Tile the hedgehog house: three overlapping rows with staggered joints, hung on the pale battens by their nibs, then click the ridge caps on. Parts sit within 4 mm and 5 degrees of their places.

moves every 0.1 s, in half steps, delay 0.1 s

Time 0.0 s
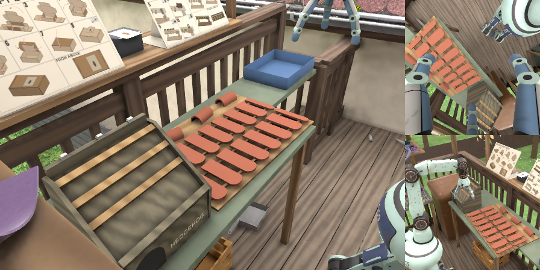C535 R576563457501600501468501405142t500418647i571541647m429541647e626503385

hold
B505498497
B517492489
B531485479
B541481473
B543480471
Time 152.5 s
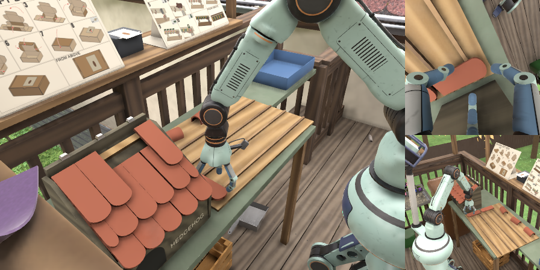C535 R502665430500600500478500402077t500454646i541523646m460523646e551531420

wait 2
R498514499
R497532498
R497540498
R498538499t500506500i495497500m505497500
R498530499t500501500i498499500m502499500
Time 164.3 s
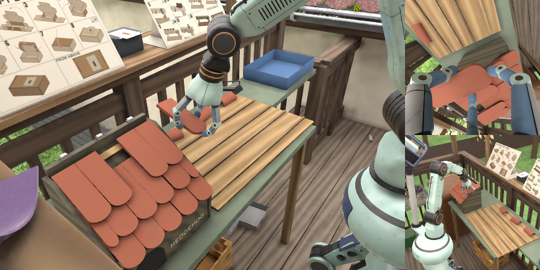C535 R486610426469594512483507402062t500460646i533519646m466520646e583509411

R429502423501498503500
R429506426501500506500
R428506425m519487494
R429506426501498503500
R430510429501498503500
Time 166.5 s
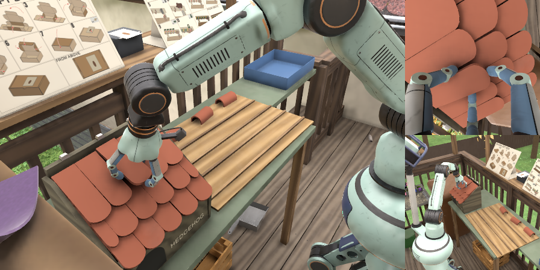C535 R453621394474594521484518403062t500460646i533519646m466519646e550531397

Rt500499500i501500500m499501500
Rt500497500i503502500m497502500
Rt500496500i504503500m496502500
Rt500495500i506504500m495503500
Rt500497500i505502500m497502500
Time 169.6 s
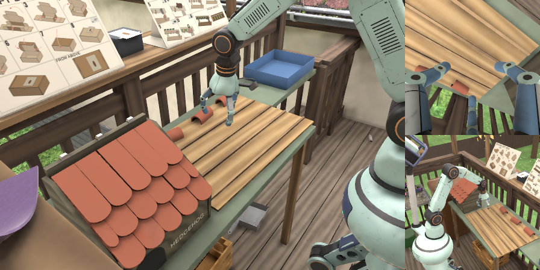C535 R510632478493599511431503427092t500446646i547527646m453527646e573518429

R528544591497516498500
R528546591497516498500
R529546589496516499500
R530546592494516498500
R530544592495516497500
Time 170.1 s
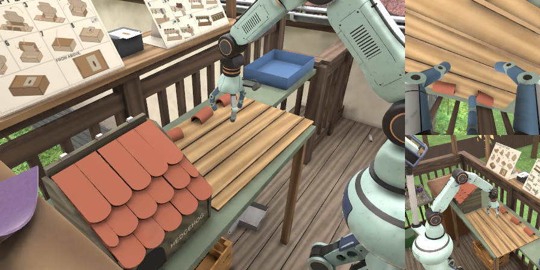C535 R519644503497600506421501439092t500446646i547527646m453527646e568528445

R528544591497516498500
R528546591497516498500
R529546589497516498500
R526542583497514498500
R520532567498512499500
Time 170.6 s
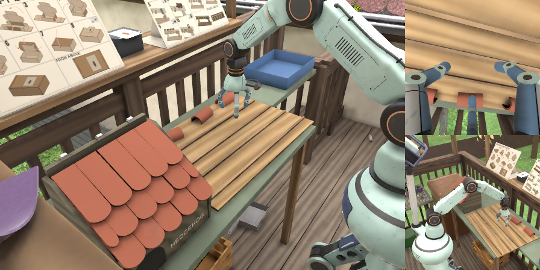C535 R527657527500600501412501452092t500446646i547527646m453527646e567545464

R515522546498508499500
R507512522500504500500
R503504507
hold
hold
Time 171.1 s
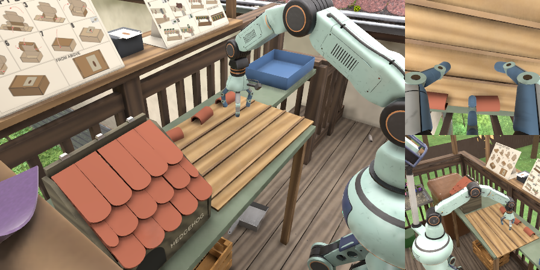C535 R530661536500600500410500456092t500446646i547527646m453527646e567554471

hold
B508501500
B523503500
B538505500
B549507501
B554508501
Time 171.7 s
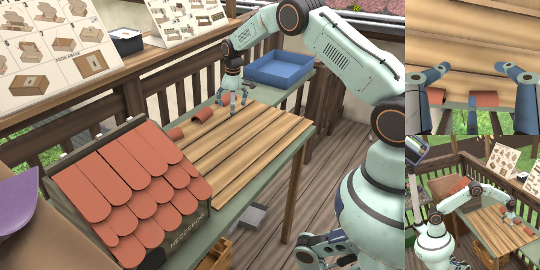C535 R522660538500600500410500456092t500446646i547527646m453527646e559554473

B553507500
B547506500
B536505500
B521503500
hold
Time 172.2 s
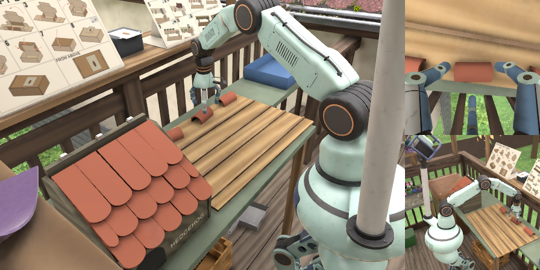C535 R495661546501600500410501456092t500446646i547527646m453527646e533554481

hold
hold
hold
hold
hold
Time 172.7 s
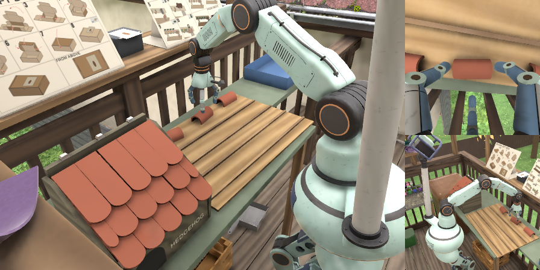C535 R494661546500600500410500456092t500446646i547527646m453527646e532554481

hold
hold
hold
hold
hold
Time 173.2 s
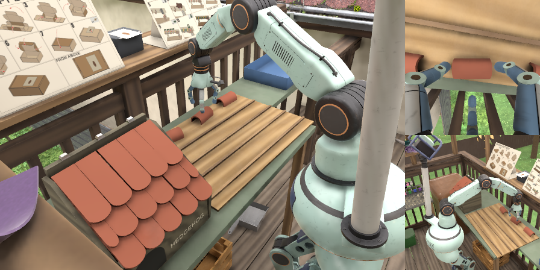C535 R494661546500600500410501456092t500446646i547527646m453527646e532554481

R500514500
R502528501
R503542499
R503548499
R503542499
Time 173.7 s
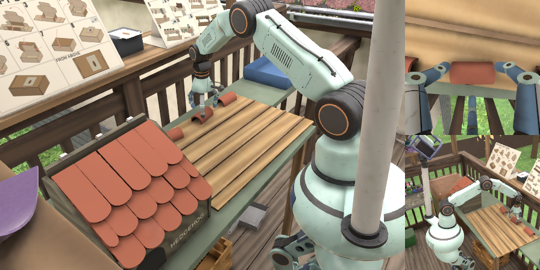C535 R494668546501600500410500456092t500446646i547527646m453527646e531557483

R502532501t500506500i494497500m506497500
R500524500t500512500i489494500m511494500
R500520500t500512500i489494500m511494500
Rt500512500i489494500m511494500
R500504500t500512500i490494500m500500501
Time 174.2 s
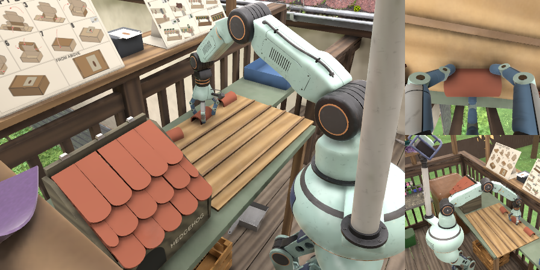C535 R495675546501600500410501456072t500456647i538522646m462522646e530562485

Rt500512500i490495500m499500500
Rt500503499i496499499m504497499
Rt500508497i491496497m515491497
Rt500515495i483491494m524485494
R498498499t500518495i480490493m526484493
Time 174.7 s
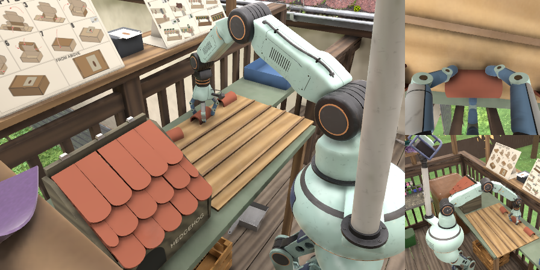C535 R495675546500600501410501456065t500460646i532517646m461523646e530562485

R498482499
R498462499
R498438489t500512496i485498495m525483492
R493422474
R486422449499502502500
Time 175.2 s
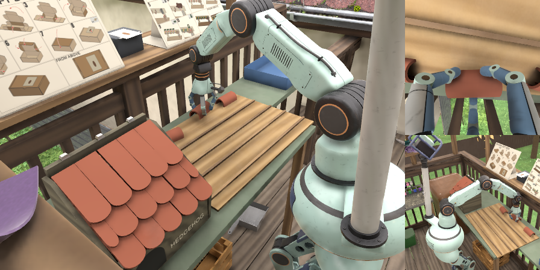C535 R494665545500600500410500456056t500466645i527509644m462525647e531557482

R480428429
R478434418498502499500i486501496
R478436415
R476436417498502499500
R478436418500504500500m524481492
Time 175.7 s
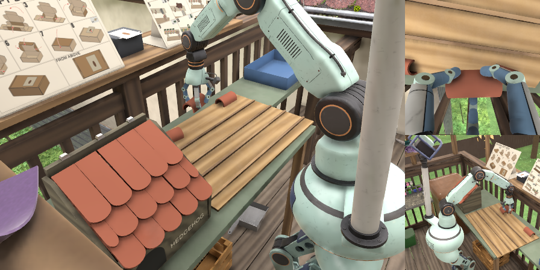C535 R489646525500600500409500458056t500466645i527509644m462525647e532538468

R478436418
R476436417498502499500i485502496
R478438418
R478438418497502501500i486498495m525484492
R476436417497504501500
